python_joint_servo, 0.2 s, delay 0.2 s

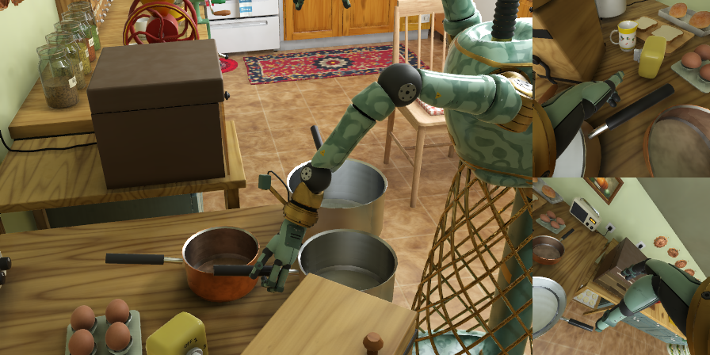R joints 163 -3 40 54 -30 -80 34, 414 -37 487, 0 0 -100, 100 0 0, 81, tips 13 -10 103, 18 89 104, 3 90 105. L joints 113 14 -6 75 -68 -18 161, 526 340 96, 57 -20 -79, 13 -93 34, 0, tips 54 -81 67, 19 -68 88, 4 -71 93. Torso joints 678. Camera 431 1147 770, 8 -86 -51, -100 -7 -4
right.servo_j([2.841, -0.054, 0.691, 0.937, -0.527, -1.394, 0.587])
right.gripper.move(0.081)
right.move_thumb(0.013, -0.010, 0.103)
right.move_index(0.018, 0.089, 0.104)
right.move_middle(0.003, 0.090, 0.105)
left.servo_j([1.967, 0.242, -0.098, 1.315, -1.185, -0.317, 2.818])
left.gripper.move(0.000)
left.move_thumb(0.054, -0.081, 0.067)
left.move_index(0.019, -0.068, 0.088)
left.move_middle(0.004, -0.071, 0.093)
torso.move(0.678)

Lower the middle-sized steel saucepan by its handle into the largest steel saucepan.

right.servo_j([2.843, -0.054, 0.692, 0.938, -0.526, -1.394, 0.589])
left.servo_j([1.842, 0.174, -0.087, 1.213, -1.155, -0.320, 2.871])
left.move_thumb(0.054, -0.080, 0.067)
left.move_middle(0.004, -0.071, 0.094)
